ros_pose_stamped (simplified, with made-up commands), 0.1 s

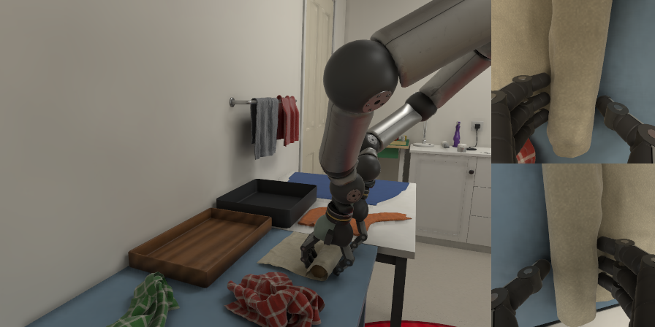R 454 -102 27, 24 19 -95, 97 -3 24, 50, tips 0 -35 144, 23 33 146, 0 33 146, -23 33 146. L 464 48 27, 23 -21 -95, -97 3 -24, 51, tips 0 35 145, 23 -33 147, 0 -33 147, -23 -34 146. Camera 283 869 448, 43 -88 -19, -90 -44 0
right_pose: {position: {x: 0.4535, y: -0.1017, z: 0.0267}, orientation: {x: 0.700, y: 0.697, z: 0.156, w: 0.017}}
right_gripper: {position: 0.0504}
right_thumb: {thumb_x: 0.0000, thumb_y: -0.0349, thumb_z: 0.1444}
right_index: {index_x: 0.0230, index_y: 0.0333, index_z: 0.1462}
right_middle: {middle_x: 0.0000, middle_y: 0.0332, middle_z: 0.1462}
right_ring: {ring_x: -0.0230, ring_y: 0.0334, ring_z: 0.1462}
left_pose: {position: {x: 0.4638, y: 0.0479, z: 0.0271}, orientation: {x: -0.680, y: 0.716, z: -0.157, w: 0.014}}
left_gripper: {position: 0.0506}
left_thumb: {thumb_x: 0.0000, thumb_y: 0.0350, thumb_z: 0.1448}
left_index: {index_x: 0.0230, index_y: -0.0329, index_z: 0.1467}
left_middle: {middle_x: 0.0000, middle_y: -0.0333, middle_z: 0.1467}
left_ring: {ring_x: -0.0230, ring_y: -0.0336, ring_z: 0.1464}

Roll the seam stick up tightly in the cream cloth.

right_pose: {position: {x: 0.4542, y: -0.1019, z: 0.0264}, orientation: {x: 0.697, y: 0.696, z: 0.167, w: 0.027}}
right_gripper: {position: 0.0383}
right_thumb: {thumb_x: 0.0000, thumb_y: -0.0273, thumb_z: 0.1444}
right_index: {index_x: 0.0230, index_y: 0.0256, index_z: 0.1462}
right_middle: {middle_x: 0.0000, middle_y: 0.0256, middle_z: 0.1462}
right_ring: {ring_x: -0.0230, ring_y: 0.0258, ring_z: 0.1462}
left_pose: {position: {x: 0.4646, y: 0.0483, z: 0.0268}, orientation: {x: -0.677, y: 0.717, z: -0.165, w: 0.027}}
left_gripper: {position: 0.0403}
left_thumb: {thumb_x: 0.0000, thumb_y: 0.0294, thumb_z: 0.1448}
left_index: {index_x: 0.0230, index_y: -0.0279, index_z: 0.1467}
left_middle: {middle_x: 0.0000, middle_y: -0.0281, middle_z: 0.1467}
left_ring: {ring_x: -0.0230, ring_y: -0.0260, ring_z: 0.1464}
